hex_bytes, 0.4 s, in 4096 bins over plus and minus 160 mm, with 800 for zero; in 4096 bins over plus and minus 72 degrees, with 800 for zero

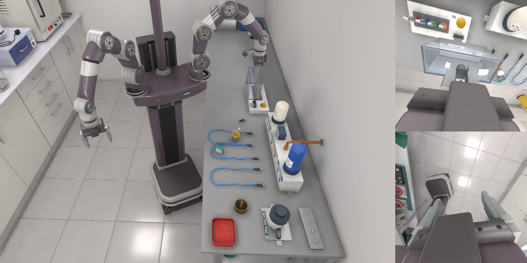R -477 917 847, 0 100 0, -93 0 -38, 94. L 345 885 1383, -1 100 0, -2 0 -100, 27. Base. Camera 1197, -1 71 71, 100 1 0

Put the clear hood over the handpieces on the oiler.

7FC7FB7FD8008008000009E639680D7F57F8820FE0800800800
